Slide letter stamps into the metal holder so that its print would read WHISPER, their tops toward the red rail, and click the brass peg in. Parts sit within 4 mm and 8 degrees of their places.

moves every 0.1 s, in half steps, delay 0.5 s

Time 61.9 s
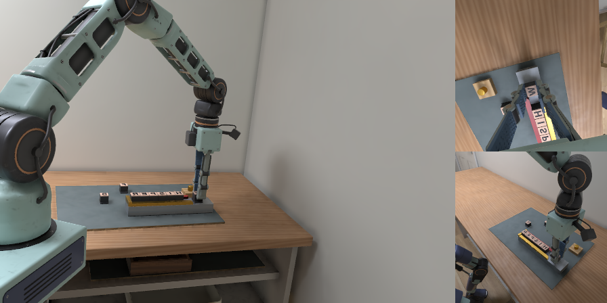C515 R490606535500600500537500407023e444492475

R488502495
hold
hold
R497502499500500500512
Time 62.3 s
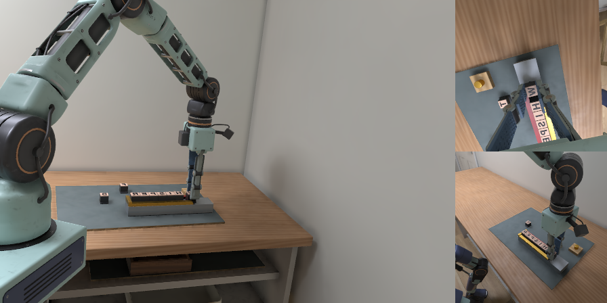C515 R485606534500600500537500407023e441489474

hold
hold
hold
R503498501
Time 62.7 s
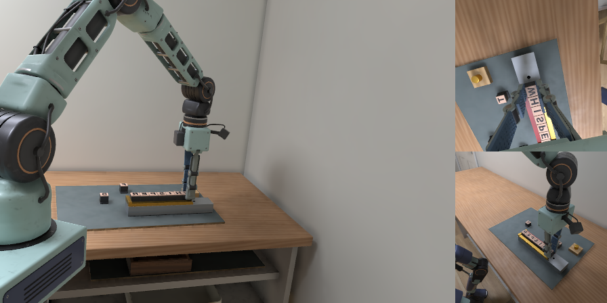C515 R483606532500600500537500407023e440488473

R502494499
R500488500
R500478500
R500470504
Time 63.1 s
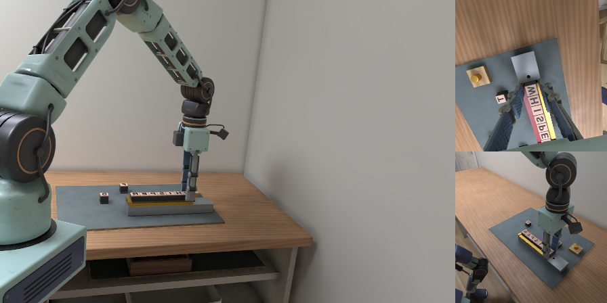C515 R482607532500600500537500407035e440488473

R502468520
R501472540
R502486567
R504498591
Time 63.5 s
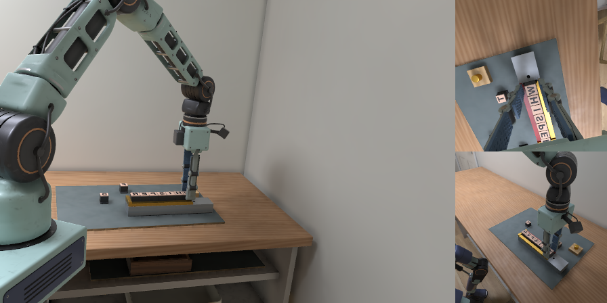C515 R483606532500600500537500407035e440487472

R503514603
R502524597
R503530578
R503532553
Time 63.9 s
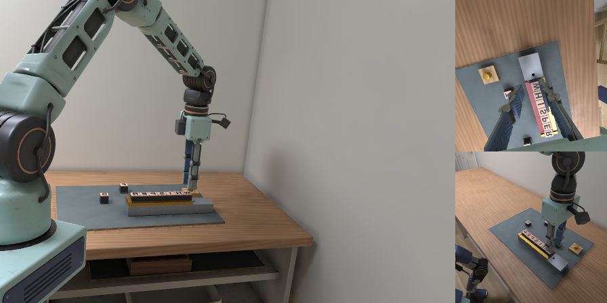C515 R483600535500600500537500407035e439487473

R503524526
R500514509
R501506502
hold
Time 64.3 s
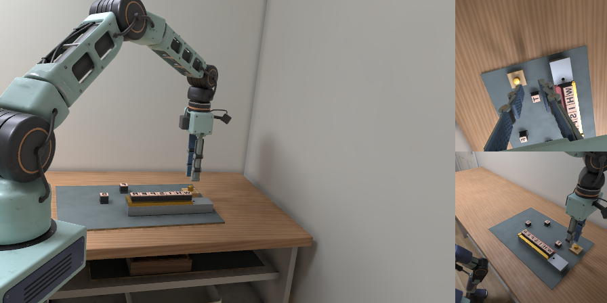C515 R483601557500600499537499407035e442503485

hold
hold
R500504500
R500512500
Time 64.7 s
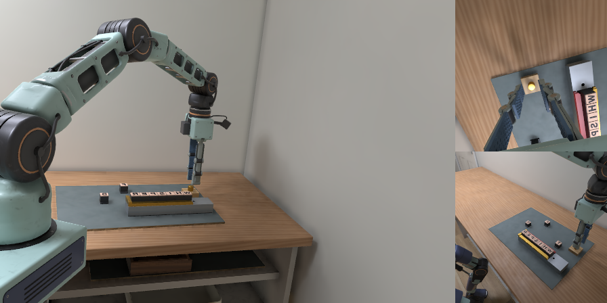C515 R484606564500600500537500407035e444511490

R499520498
R500522500
R498520501
R500514500
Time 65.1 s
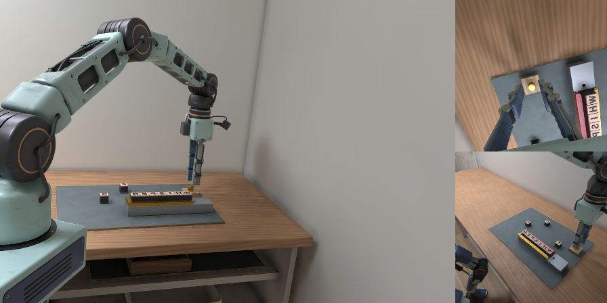C515 R484607564500600500537500407035e444511490

hold
R500502500
hold
hold
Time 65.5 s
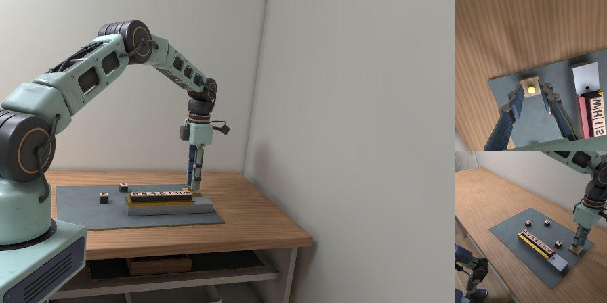C515 R484611564500600500537500407035e444512490

R500500500500500500466
hold
hold
hold
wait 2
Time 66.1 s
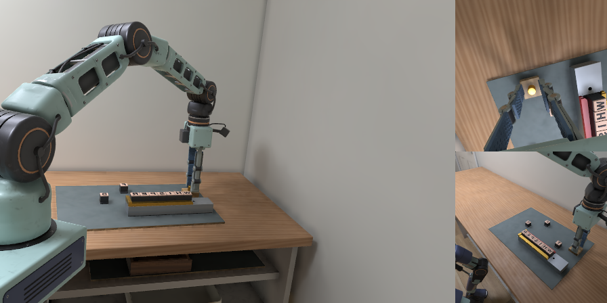C515 R484612564500600500537500407035e444513491

hold
hold
R500494500
R500482500
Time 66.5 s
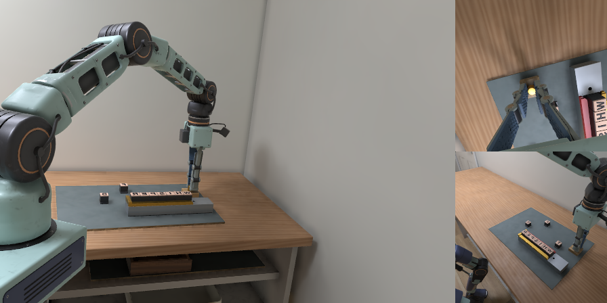C515 R484612564500600500537500407016e444513491

R500462500
R500442500
R502432492
R504436478
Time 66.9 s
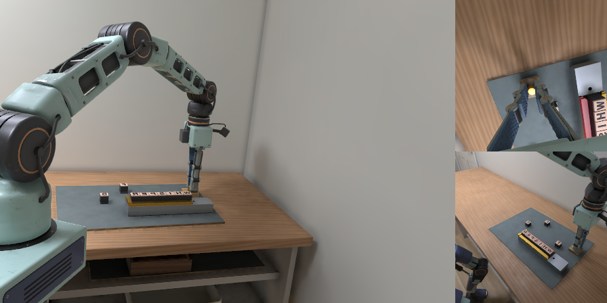C515 R484612564500600500537500407016e444513491

R507454458
R508474439
R511492424
R514498413
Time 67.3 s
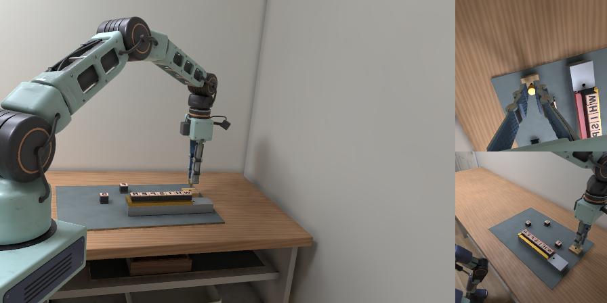C515 R484605564500600500537500407016e444510489

R514506417
R511514433
R507524453
R504528470
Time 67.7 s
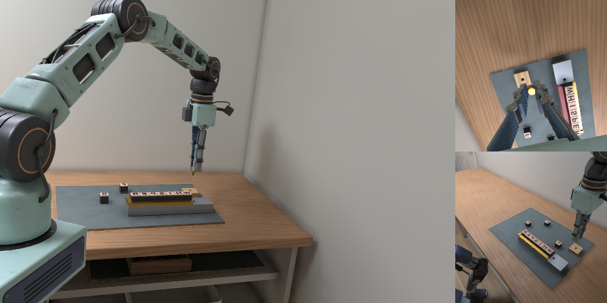C515 R485594556500600501537501407016e442499482

R502526487
R501518497
R500510500
hold
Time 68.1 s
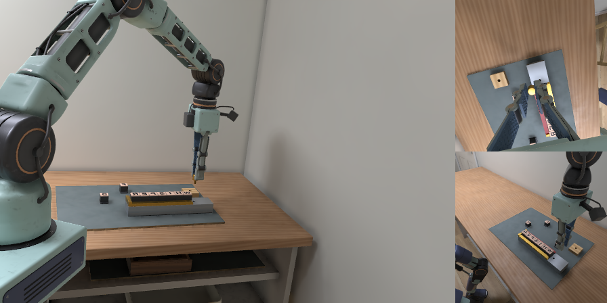C515 R488596539500600501537501407016e442489473

hold
hold
R498508501
R498516501
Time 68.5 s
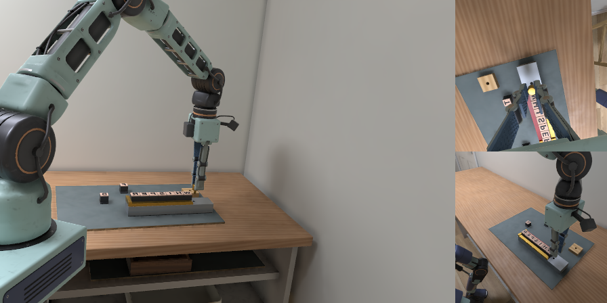C515 R489601535500600500537500407016e442489473

R500520500
R500518500
R500514500
R500512500
R500510500
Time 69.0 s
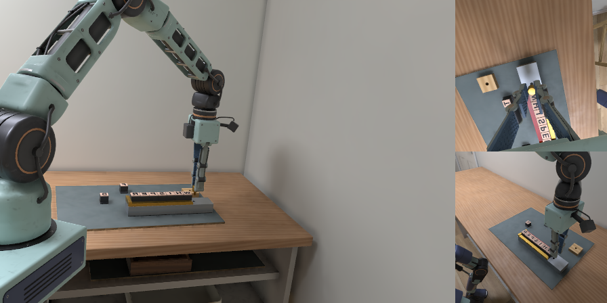C515 R488602535500600500537500407016e442489473

R499510498
hold
hold
R500502500
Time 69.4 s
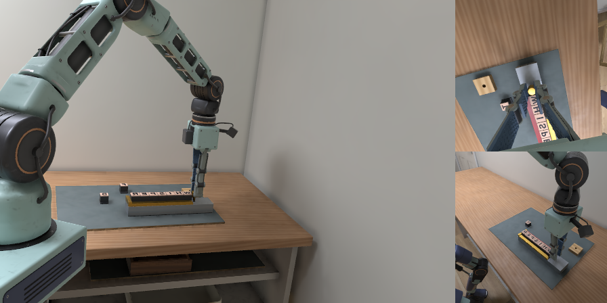C515 R488606535500600500537500407016e443490474

hold
hold
R500508500
R500514500
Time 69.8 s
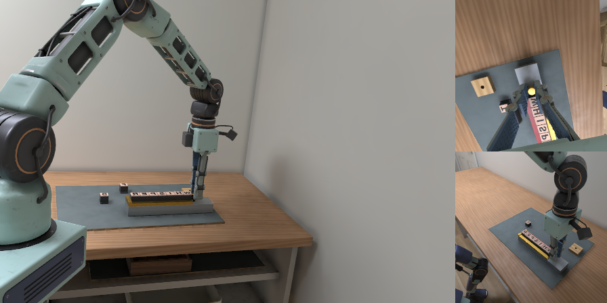C515 R488607535500600500537500407016e443491475

R500516500
R500520500
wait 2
R500508500
R500504500
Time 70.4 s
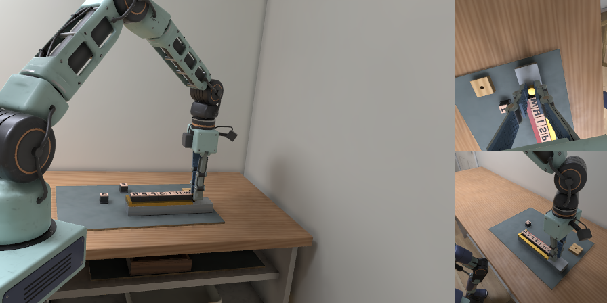C515 R488608535500600500537500407016e443491475

R500502500
R500498500
hold
hold
R500498500500500500518
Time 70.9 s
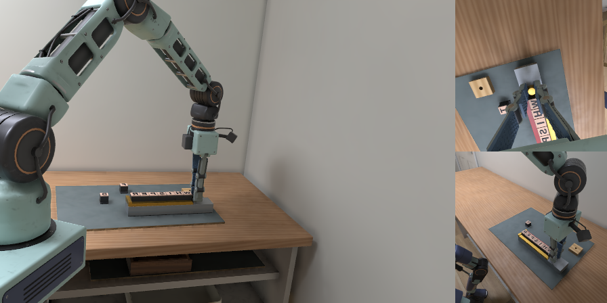C515 R488609535500600500537500407016e444492476

R500500500
R500498500
R498492501
R496476500
R491458496
R479440491
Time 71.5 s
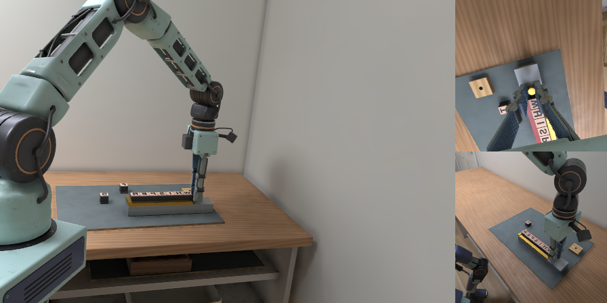C515 R488609535500600500537500407016e444492475

R467430486
R454428482
R447434478
R457454483
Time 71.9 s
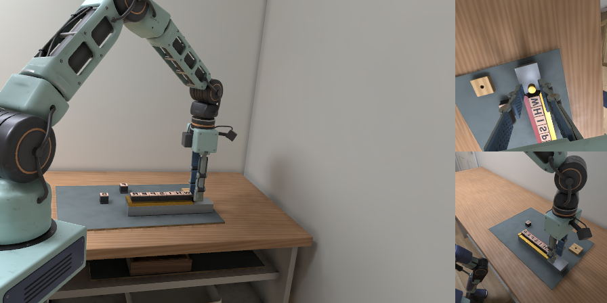C515 R488606535500600500537500407034e443491475

R471474488
R486488494
hold
hold
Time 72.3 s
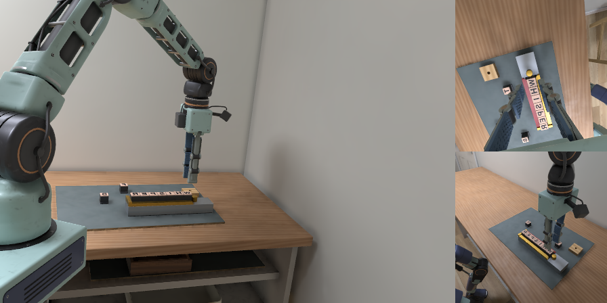C515 R481592532500600501537501407034e437482467

hold
hold
hold
hold
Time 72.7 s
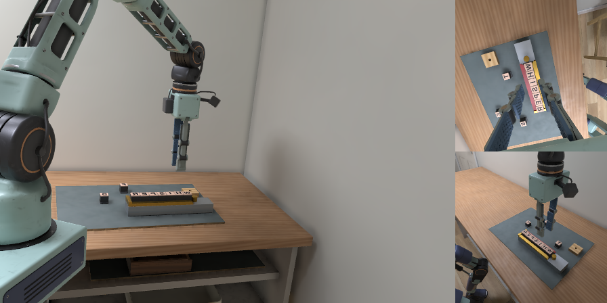C515 R474585529501600501537500407034e432477461

hold
hold
hold
hold
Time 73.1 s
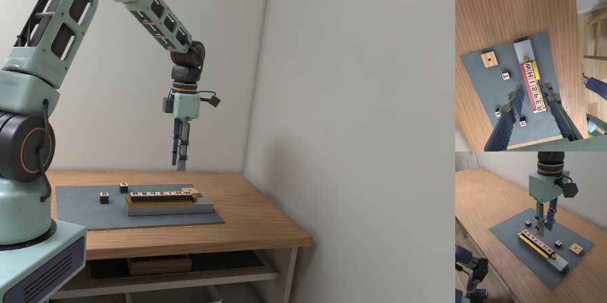C515 R474585529500600500537500407034e433477461

hold
hold
hold
hold
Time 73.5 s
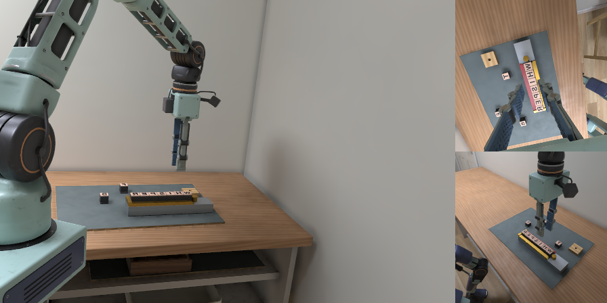C515 R474585529500600500537500407034e433477461

hold
hold
hold
hold
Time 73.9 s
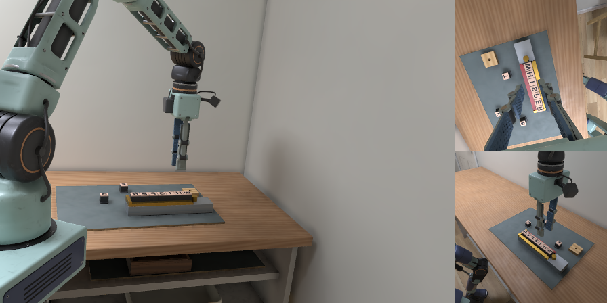C515 R474585529500600500537500407034e433477461

done
